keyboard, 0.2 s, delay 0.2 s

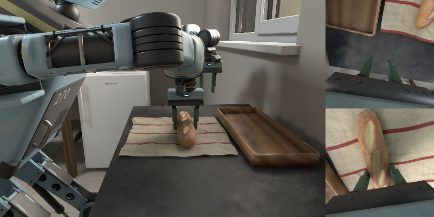R 68 278 772, 0 100 0, -100 0 1, 55. L 181 212 1025, 0 100 0, -100 0 1, 38. Base. Camera 309, -1 27 96, 100 2 0

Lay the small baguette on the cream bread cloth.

R> f1 z18
